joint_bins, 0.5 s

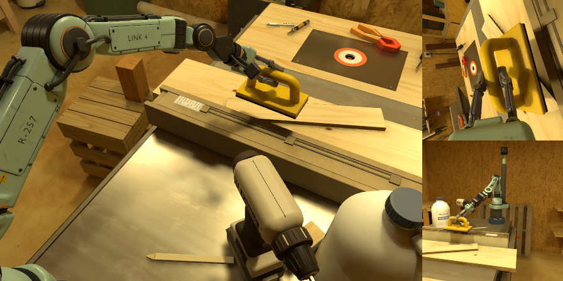R joints 33 58 -16 67 26 18 -85, 360 -505 1063, 2 -79 -61, -50 52 -69, 20. Camera -173 -257 1517, 64 -12 -76, -23 -97 -4

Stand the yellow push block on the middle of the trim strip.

177 184 126 39 50 126 87 0
